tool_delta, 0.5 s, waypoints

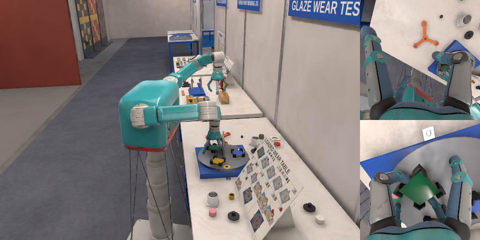R 168 838 1548, -1 100 3, 53 3 -85, 51, tips 0 -33 114, 75 0 122, 0 31 112, -77 0 121. L 220 562 1824, 0 100 1, 99 0 -13, 66, tips 0 39 119, 94 0 111, 0 -39 119, -95 0 109. Base. Camera 897, -2 38 92, 100 4 0

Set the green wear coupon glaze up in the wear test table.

R499500506500500500505t500496503i500500500m500503504r500500501 L500501500500500500501t500500500i502500498m500500501r498500498 B500500500
